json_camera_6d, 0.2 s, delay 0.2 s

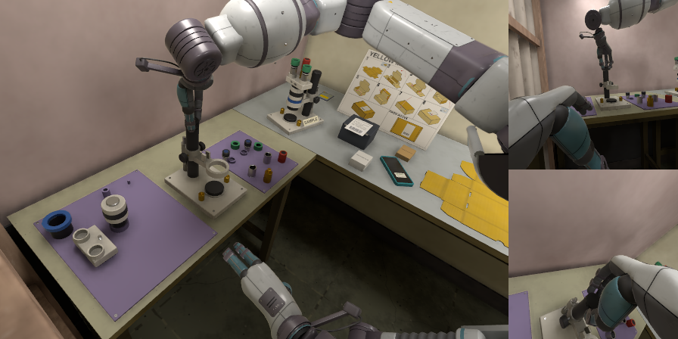R -166 -134 766, -12 75 65, -4 -66 75, 31, tips 20 31 153, 34 82 154, 9 83 154. L 9 235 659, -15 10 98, 71 70 4, 119, tips 21 14 152, 30 -130 154, 6 -130 154. Base. Camera 636, 13 -75 -65
{"right": {"position": [-0.166, -0.134, 0.766], "rotation": [-0.992, -0.065, -0.112, -0.042, -0.659, 0.751], "gripper": 0.031, "thumb": [0.020, 0.031, 0.153], "index": [0.034, 0.082, 0.154], "middle": [0.009, 0.083, 0.154]}, "left": {"position": [0.009, 0.235, 0.659], "rotation": [0.686, -0.707, 0.173, 0.713, 0.700, 0.038], "gripper": 0.119, "thumb": [0.021, 0.014, 0.152], "index": [0.030, -0.130, 0.154], "middle": [0.006, -0.130, 0.154]}, "base": [0.000, 0.000, 0.000]}

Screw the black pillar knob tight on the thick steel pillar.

{"right": {"position": [-0.166, -0.135, 0.766], "rotation": [-0.858, 0.253, -0.447, -0.500, -0.608, 0.617], "gripper": 0.036, "thumb": [0.020, 0.028, 0.153], "index": [0.034, 0.086, 0.154], "middle": [0.009, 0.087, 0.154]}, "left": {"position": [0.009, 0.235, 0.660], "rotation": [0.686, -0.707, 0.174, 0.713, 0.701, 0.038], "gripper": 0.119, "thumb": [0.021, 0.013, 0.152], "index": [0.030, -0.130, 0.154], "middle": [0.006, -0.130, 0.154]}, "base": [0.000, 0.000, 0.000]}
